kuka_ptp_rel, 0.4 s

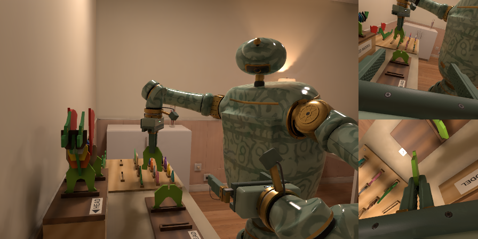R joints 112 41 -92 115 -116 112 -102, 445 -155 197, 0 0 -100, 64 77 -1, 6. L joints 38 68 -25 87 -59 115 -127, 422 315 240, -19 -98 -1, -98 19 0, 110. Torso joints 257. Base. Camera 773 743 428, -43 -89 -12, -90 43 4

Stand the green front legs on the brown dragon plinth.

R: PTP_REL {A1 -1.03, A2 -17.03, A3 -0.28, A4 -8.25, A5 0.31, A6 -2.32, A7 -1.98}
R: GRIP(0.0)
